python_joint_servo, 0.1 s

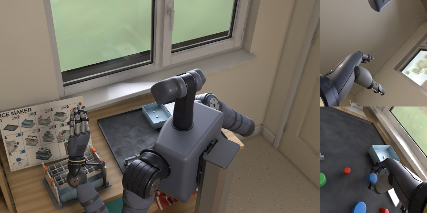R joints -35 40 31 94 72 -48 -35, 327 -534 42, 0 3 -100, 100 9 0, 25, tips 15 25 124, 24 65 125, 7 65 125, -10 41 58, -21 41 53. L joints 1 14 7 138 -26 30 51, 393 167 589, 73 -49 47, 56 4 -83, 96, tips 15 12 123, 21 -106 124, 4 -106 125, -13 -107 122, -28 -104 102. Torso joints 814. Base. Camera -402 930 1532, 39 -66 -64, -85 -53 3
right.servo_j([-0.604, 0.703, 0.533, 1.643, 1.252, -0.845, -0.616])
right.gripper.move(0.025)
right.move_thumb(0.015, 0.025, 0.124)
right.move_index(0.024, 0.065, 0.125)
right.move_middle(0.007, 0.065, 0.125)
right.move_ring(-0.010, 0.041, 0.058)
right.move_little(-0.021, 0.041, 0.053)
left.servo_j([0.020, 0.245, 0.119, 2.403, -0.458, 0.532, 0.892])
left.gripper.move(0.096)
left.move_thumb(0.015, 0.012, 0.123)
left.move_index(0.021, -0.106, 0.124)
left.move_middle(0.004, -0.106, 0.125)
left.move_ring(-0.013, -0.107, 0.122)
left.move_little(-0.028, -0.104, 0.102)
torso.move(0.814)
base.move(0.000, 0.000, 0.000)

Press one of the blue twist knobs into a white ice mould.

right.servo_j([-0.590, 0.705, 0.545, 1.692, 1.283, -0.906, -0.486])
right.gripper.move(0.011)
right.move_thumb(0.017, 0.044, 0.118)
right.move_index(0.023, 0.056, 0.122)
right.move_middle(0.006, 0.056, 0.121)
right.move_ring(-0.011, 0.042, 0.056)
right.move_little(-0.021, 0.041, 0.051)
left.servo_j([0.021, 0.245, 0.119, 2.402, -0.458, 0.532, 0.892])
